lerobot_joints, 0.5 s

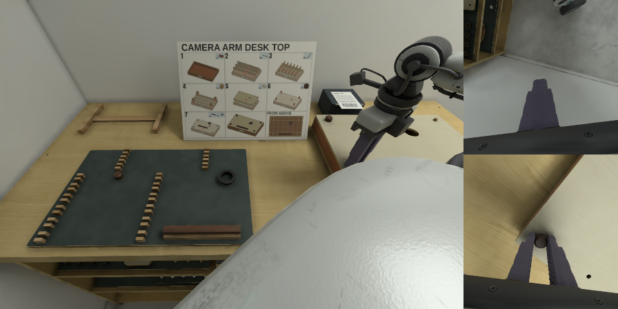R joints 89 127 -87 126 -88 91 10, 178 -528 74, 1 0 -100, -20 -98 0, 21. L joints 90 82 -70 123 101 -107 115, 335 369 159, 0 0 -100, -95 31 0, 0. Torso joints 356. Base. Head -42 46. Camera 129 -52 467, 52 -47 -72, -67 -74 0
{"right_j1.pos": 89.1, "right_j2.pos": 127.3, "right_j3.pos": -87.3, "right_j4.pos": 125.5, "right_j5.pos": -88.3, "right_j6.pos": 91.0, "right_j7.pos": 10.0, "right_grip.pos": 16, "left_j1.pos": 90.4, "left_j2.pos": 82.2, "left_j3.pos": -70.3, "left_j4.pos": 122.9, "left_j5.pos": 101.1, "left_j6.pos": -106.8, "left_j7.pos": 114.6, "left_grip.pos": 0, "t1.pos": 356.5, "forward.pos": 0.0, "left.pos": 0.0, "turn_left.pos": 0.0, "pan.pos": -42.0, "tilt.pos": 46.0}

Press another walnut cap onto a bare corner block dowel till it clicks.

{"right_j1.pos": 89.9, "right_j2.pos": 127.0, "right_j3.pos": -87.7, "right_j4.pos": 125.4, "right_j5.pos": -88.4, "right_j6.pos": 91.9, "right_j7.pos": 10.2, "right_grip.pos": 25, "left_j1.pos": 90.5, "left_j2.pos": 82.1, "left_j3.pos": -70.2, "left_j4.pos": 122.8, "left_j5.pos": 101.3, "left_j6.pos": -107.0, "left_j7.pos": 114.6, "left_grip.pos": 0, "t1.pos": 355.3, "forward.pos": 0.0, "left.pos": 0.0, "turn_left.pos": 0.0, "pan.pos": -42.0, "tilt.pos": 46.0}
